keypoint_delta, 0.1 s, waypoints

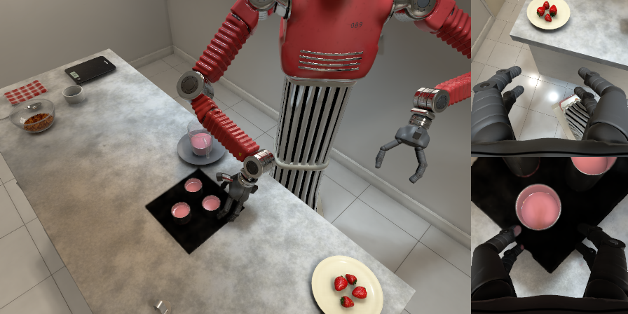R -29 912 611, -44 90 0, 3 1 100, 90, tips 18 -53 147, 18 53 147, -18 54 146, -18 -55 146. L 509 763 636, -36 75 -56, -84 0 54, 90, tips 19 53 147, 18 -53 147, -18 -53 146, -18 53 147. Camera 936, 0 74 67, 100 -1 0

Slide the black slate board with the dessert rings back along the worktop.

R421511528497499509499497500t500501500i500500500m500488501r500521500 L498500500497501503504501498t500500500i500500500m500500500r500500500
